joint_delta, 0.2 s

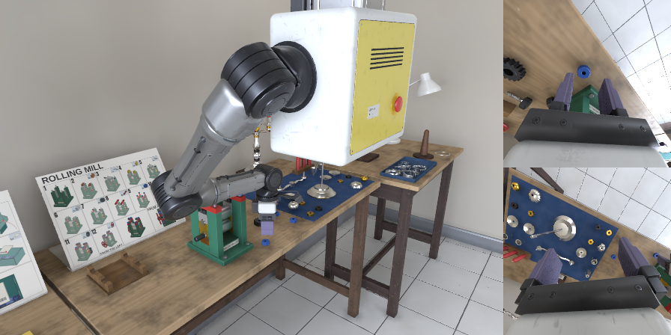R joints -42 121 12 125 96 -71 12, 327 -422 320, -31 -21 -93, -57 82 0, 94. L joints 43 7 -97 99 42 -86 135, 278 -72 70, 0 0 -100, -62 78 0, 43. Torso joints 487. Base. Camera -376 710 625, 64 -70 -32, -74 -67 -2

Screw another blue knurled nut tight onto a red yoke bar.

L484500516475489507534500 B500500500
